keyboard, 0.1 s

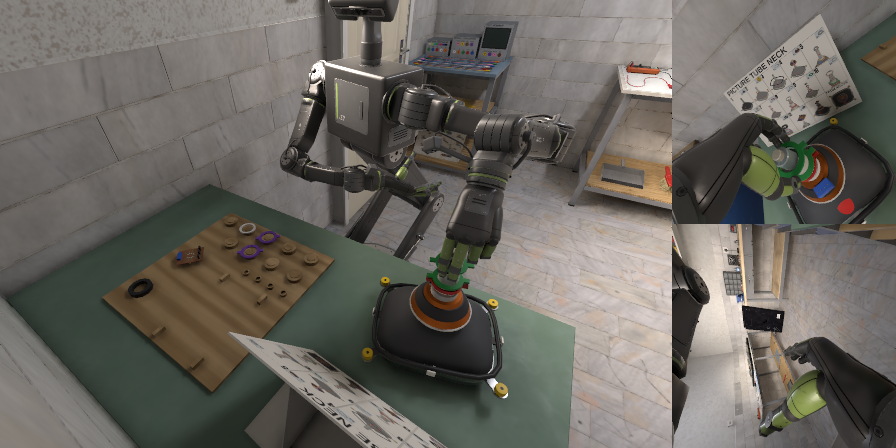R 261 476 863, 80 -34 50, 59 59 -55, 96, tips 15 -12 123, 21 106 124, 4 106 125, -13 107 122, -28 104 102. L 194 402 396, -1 100 -1, 47 2 88, 50, tips 15 -13 124, 23 -78 125, 6 -78 125, -10 -41 59, -21 -41 54. Base. Camera 650, -2 62 78, 100 3 0

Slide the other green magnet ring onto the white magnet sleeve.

L> d1 s1 x15
